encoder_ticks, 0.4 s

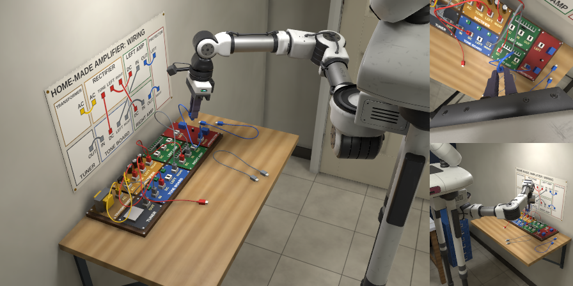R joints 69 99 -82 106 102 -84 -4, 738 -100 205, 16 14 -98, 67 -74 0, 13. Torso joints 679. Base. Camera 150 935 959, 36 -72 -59, -90 -43 -3
2837,3176,1120,3249,3207,1096,1997,13,679,0,0,2048

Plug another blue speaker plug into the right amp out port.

2855,3069,1179,3129,3268,1069,1565,0,679,0,0,2048
